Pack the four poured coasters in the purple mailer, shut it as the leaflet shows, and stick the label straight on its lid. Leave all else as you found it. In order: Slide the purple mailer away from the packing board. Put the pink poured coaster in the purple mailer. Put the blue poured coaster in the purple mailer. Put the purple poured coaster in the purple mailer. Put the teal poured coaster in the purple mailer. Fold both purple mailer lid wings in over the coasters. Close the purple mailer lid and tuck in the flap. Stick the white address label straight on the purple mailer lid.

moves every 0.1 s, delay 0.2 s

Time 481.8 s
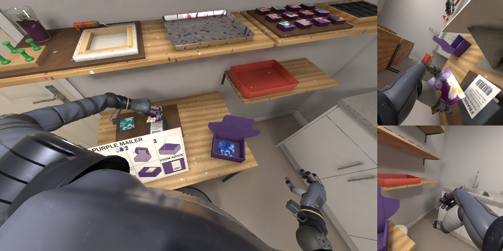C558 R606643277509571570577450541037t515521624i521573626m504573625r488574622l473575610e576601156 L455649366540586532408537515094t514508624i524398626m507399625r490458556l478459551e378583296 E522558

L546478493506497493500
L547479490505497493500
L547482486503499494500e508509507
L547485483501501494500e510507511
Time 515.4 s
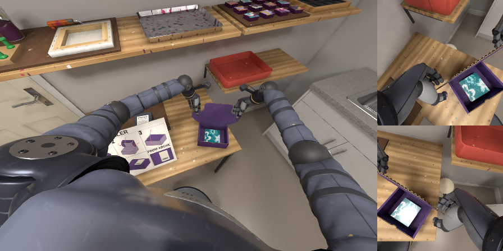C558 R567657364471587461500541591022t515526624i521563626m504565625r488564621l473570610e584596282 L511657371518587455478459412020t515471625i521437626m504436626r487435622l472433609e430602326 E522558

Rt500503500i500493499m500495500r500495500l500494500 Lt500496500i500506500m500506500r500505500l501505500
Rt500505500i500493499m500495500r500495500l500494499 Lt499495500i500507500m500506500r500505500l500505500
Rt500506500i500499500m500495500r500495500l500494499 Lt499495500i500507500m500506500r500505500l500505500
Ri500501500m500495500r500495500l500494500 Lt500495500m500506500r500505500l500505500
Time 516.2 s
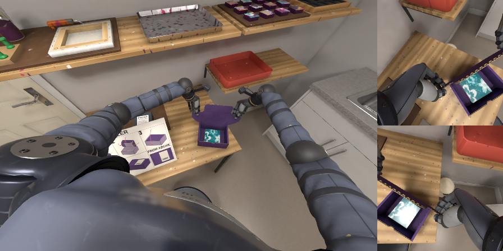C558 R567659364471588461500541591006t515535625i521557625m504554626r488553622l472557609e583596282 L511658371518588455478459411003t515465625i521447626m504446626r487448622l472447610e430603326 E522558

Rt502520492i499489496m501492496r501496498 Li498518492m500507496r501506497l500501500
Rt503526488i499486494m501490495r501495498
Lt502474488m500504498
Ri499486495l500499500 Lr502505498
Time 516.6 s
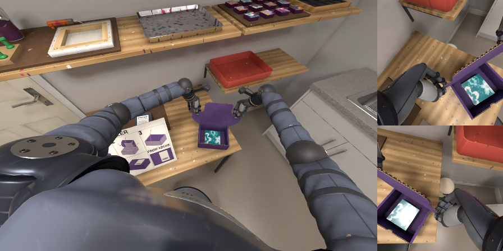C558 R567659364471588461500541591000t516540624i521554625m504553625r488550622l472552609e583596282 L512659371518588455478459411000t515462624i519448625m504449624r487451622l472451609e429603326 E522558

R499499499500502500500t502524489i499486494e504499498 L499500499500498500500
R499499498500505500500r501496498 L498500499500495500500
R500499496500509500500 L498500497500491500500
R500500495500513500500 L499500495500487500500
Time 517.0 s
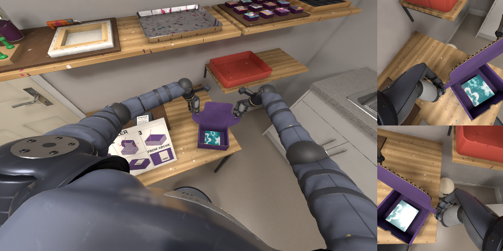C558 R567659364471588462502541591000t516540624i520554625m504553625r488550622l472551609e585597280 L512659371519588456479460411000t515462624i517449625m504449624r488452622l472451609e429603325 E522558

R500500495500516500500 L499500494499484500500
R499500494499518500500 L499501494499482500500t503474488m500503499r500503498
R499500494499518500500 L500501494500482500500
R498501494500518501500 L500502493500483500500e499505496
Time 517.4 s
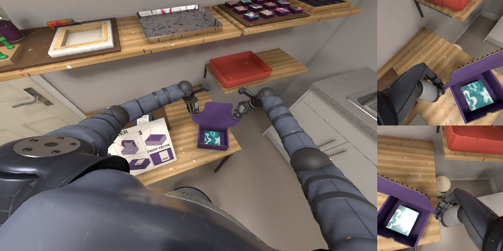C558 R567659363464588469521540589000t516539624i520553625m504553625r488550622l472551609e588601275 L511659370528588461498460409000t515462624i517449625m504449623r488452622l472451609e427606323 E522558

R498501494501518501500 L501502493500483500500
R497501493500518501500 L501502492500482500500
R497502493500518500500 L502503492500482500500i502517492m500502499
R497502494501518500500 L502503492500482499500
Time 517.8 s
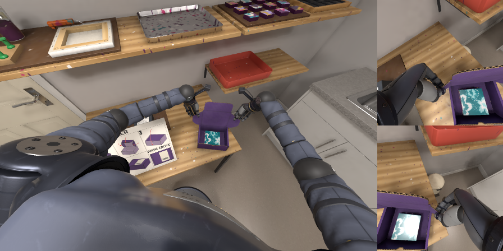C558 R566659361456588481544539581000t516539624i520553625m504552625r488549621l472551609e591606269 L512658368537588471522461411000t515462624i517449625m504449624r487452621l472451609e427608321 E522558

R496502493501517501500 L503503492501482499500
R496503493501517502500i500488495r500497499e500508490 L504503492501483499500t501473488i497513494m500501500r501502499
R496504493502517502500e499509489 L505504491502483498500
R495504493503517502500e497511488 L506505491503483497500
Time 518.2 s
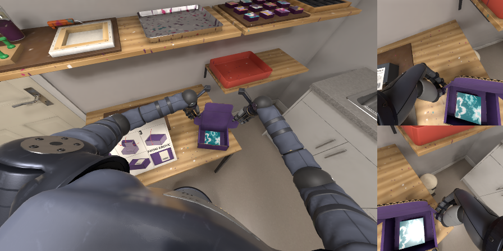C558 R565658358453588495564537567000t516539624i520553625m504553625r488549621l472551609e591610264 L512658365544588484546462419000t516463624i523450625m504449623r487452621l472451609e430612318 E522558

R494505492503518502500 L505506490503483497500i500515493
R494505493503518502500 L505506490502483498500
R494506493503517502500 L505507491502483498500
R494506494504517503500 L505507491503483497500i503517492e511510491
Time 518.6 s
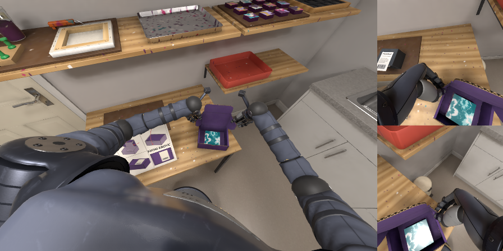C558 R563659356453588513579535550000t516538624i521553625m504552625r488549621l472551609e589615259 L513659362549587501564465432000t514463624i517449625m504448624r487450621l472451609e433617314 E522558

R494507493504517503500 L506508491503483497500
R493507494504517504500t501526488i499490496m500493497 L506508491503483496500
R493507494505516504500 L507509492504483496500i501516493
R493508494505516504500 L507509492504484496500
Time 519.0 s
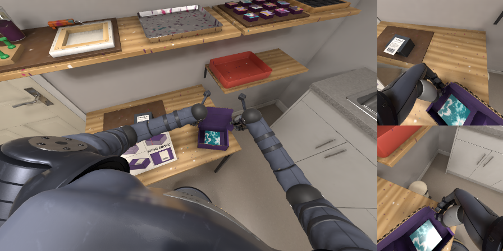C558 R561660353458585533590534527000t516538624i522553625m504552625r488549621l472551609e585621254 L515660359549584521580465451000t514463624i518449625m504448624r487450621l472451609e437621310 E522558

R493509494506516504500e488510488 L507509492504485495500i500515494
R493509493507515504500e489510487 L507510492505485494500i498513494e515515476
R494512492509512504500 L506513490508488495500e512518468
R495516490512508503500 L504516488512493496500e505517466
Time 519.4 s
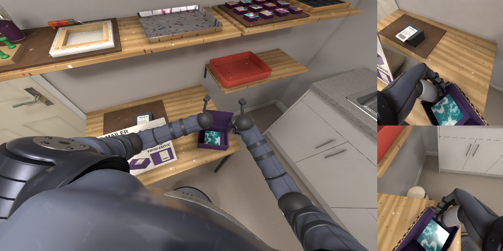C558 R559661350464580548593535511000t516538624i522553625m504553625r488549621l472551609e580626249 L516661356547580538587464467000t515463624i522449626m504447625r487449622l472451609e443626302 E522558

R496519488514503501500 L503519487514497496500e498514466
R497520487516500500500 L502521487515499497500e494512466
R498521488516499499500r501495497 L501522488516501498500e492509472
R498522490516498498500 L501522489516503498500
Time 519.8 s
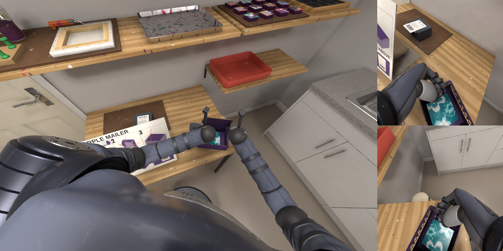C558 R558667345470566569594534509000t515538624i522552625m504553625r488550622l472551609e579630236 L516667350546566559589466469000t515463624i521449625m504447625r487449622l472451609e443633288 E522558

R498518493513497498500 L501518492513504499500t503473488r501506497e494504480
R498514494509497499500 L501514494509504500500e499505475
R498509497505497500500 L501510496505503500500e501504482
Le500501493
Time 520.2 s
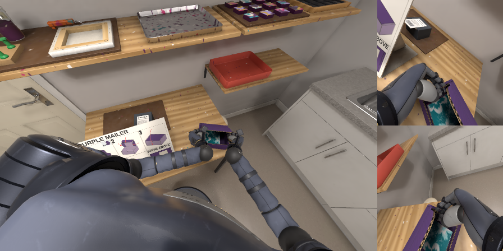C558 R557672341470553580595528517000t515538624i522552625m504553625r488550621l472551609e577632225 L516672346549553570587472460000t514463624i521449625m504447625r487449622l472451609e441635277 E522558

hold
R498503502
hold
Lt503477490i499511495m500503499r501505498
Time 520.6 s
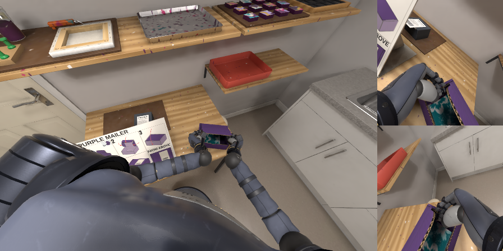C558 R557673340470550581595527519000t515538624i522552625m504553625r488550621l472551609e577632224 L515673345549550571587474458000t514463624i521449625m504447625r487449622l472451609e441635275 E522558

Rt504526489r501496498 Lt501490497i499505499m500501500r500502499
Lt500501500i500499500m500499500r500499500
Lt500502500i500498500m500498500r500498500l500498500
Lt500503500i500497500m500497500r500497500l500496500
Lt500503500i500497499m500495500r500495500l500495500
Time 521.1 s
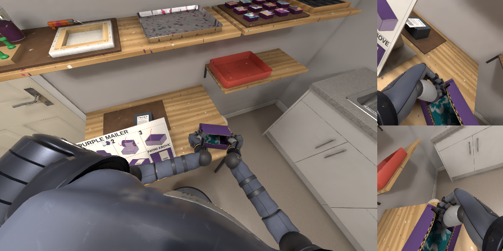C558 R557673340470550581595527519000t515538624i522553625m504553625r488550621l472551609e577632223 L515674345549550571587473458004t515466624i521448626m504446625r487448622l472450609e440635275 E522558

Lt500509500i500484499m500489500r500487500l500484500
Lt500517500i501476497m500483500r500478500l499479500
Lt500522500i500470496m500482500r500475500l500477501
Lt500525500i499473499m500474500r501475500l500474499
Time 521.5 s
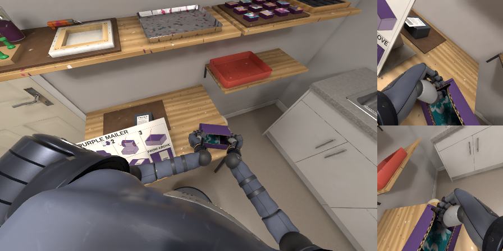C558 R557673340470550581594527519000t515538624i522552625m504553625r488550621l472551609e577632223 L516674345550551570587473458026t515475624i522434625m504434625r487434622l472434610e440635275 E522558

L500500501t500518500i499483501m500478500r501481500l501479497
Lr500488499
Li500498501l501495498
hold
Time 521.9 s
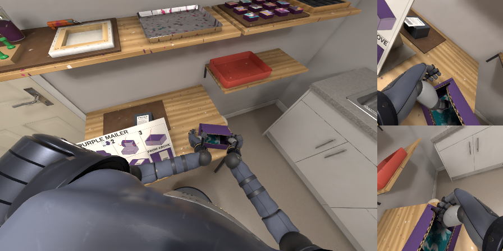C558 R557673340470550581594527519000t515538624i522553625m504553625r488550621l472551609e577632223 L516674345550551570587473458078t515500625i521407625m504407625r488407622l472408608e440635275 E522558

hold
L499499498
L498497494
L497493488
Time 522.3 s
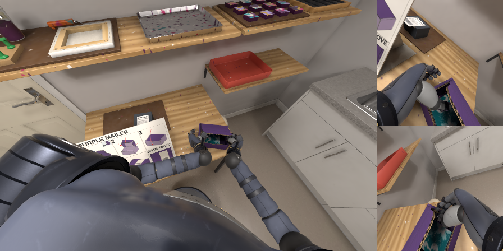C558 R557673340470550581594527519000t515538624i522552625m504553625r488550621l472551609e577632223 L516674345550551570587473458080t515501624i521406625m504406625r487405621l472404607e440635275 E522558

R498503501 L496489483
L490488483499501500500
L482489487498504500500e478499482
R498503501499499500500t505526488m501491495 L473491496496508500500e468496478
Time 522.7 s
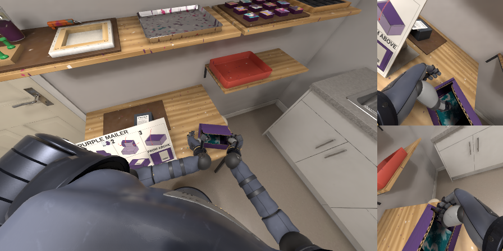C558 R557673340470550581594527519000t515538624i522552625m504553625r488550621l472551609e577632223 L513669338551551569586473457080t515501624i521406625m504406625r487405621l472404607e436635271 E522558

L468491503494511500500e461492481
L476487515493514500500e467491496
L490484526492516500500e476492517
L499482532492517501500e482491535
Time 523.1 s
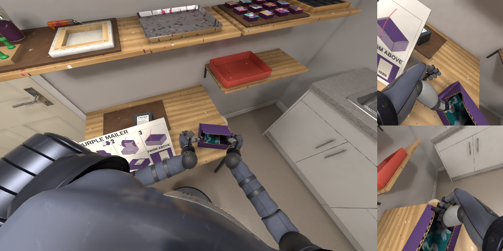C558 R557673340470550581595526518000t516538624i522553625m505553625r488550621l472551609e577632224 L503665339561557556578469446080t515501624i521406625m504406625r487405621l472404607e422633265 E522558

L502482533492517501500e484488543
L506485530492517501500e489486543
L510491526491517501500e494486541
L515499522491517501500
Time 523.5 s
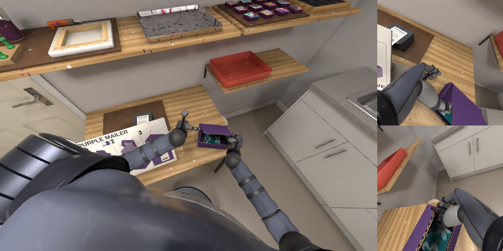C558 R557673340470550581595526518000t516538624i522553625m505553625r488550621l472551609e577632223 L504657351571563531563462432080t515501624i521406625m504406625r487405621l472404607e415628282 E522558

L521506517491517500500
L524510514491517500500
L525511513491517501500
L525512513491517501500
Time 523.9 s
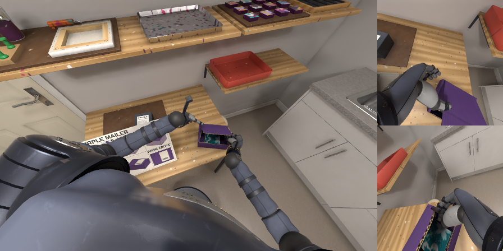C558 R557673340470550581595526518000t516538624i522553625m505553625r488550621l472551609e577632223 L513659358575566503544453424080t515501624i521406625m504406625r487405621l472404607e418623297 E522558

L526513513492517501500
L526513513492517501500
L526512513491517501500
L526512513491517501500
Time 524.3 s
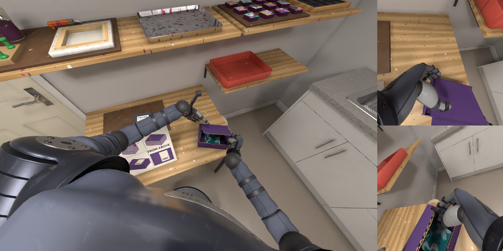C558 R557673340470550581595526518000t516538624i522553625m505553625r488550621l472551609e577632223 L525665363571565472522442422080t515501624i521406625m504406625r487405621l472404607e429619309 E522558

L526513513492517501500
L525513512492516501500
L523513510493515501500
L518514503495512500500e537484513
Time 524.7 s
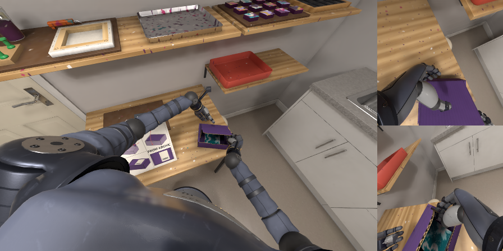C558 R557673340470550581595526518000t516538624i522553625m505553625r488550621l472551609e577632223 L535670367561560449505433426080t515501624i521406625m504406625r487405621l472404607e447614319 E522558

L511515497496508501500e526488507
L505515494497506501500
L504514493498505500500
L503511495499503500500
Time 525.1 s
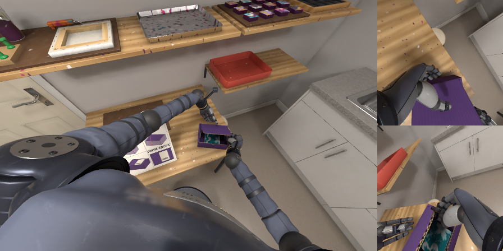C558 R557673340470550581595526519000t516538624i522553625m505553625r488550621l472551609e577632223 L541676366552556436494428431080t515501624i521406625m504406625r487405621l472404607e461608322 E522558

L503507497499502501500
L501504499
hold
L499501500500500500500
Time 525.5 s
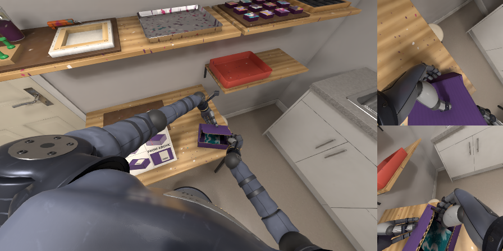C558 R557673340470550581595526519000t516538624i522553625m505553625r488550621l472551609e577632223 L542679364550555433492426433080t515501624i521406625m504406625r487405621l472404607e465607322 E522558

hold
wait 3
L500502501
hold
hold
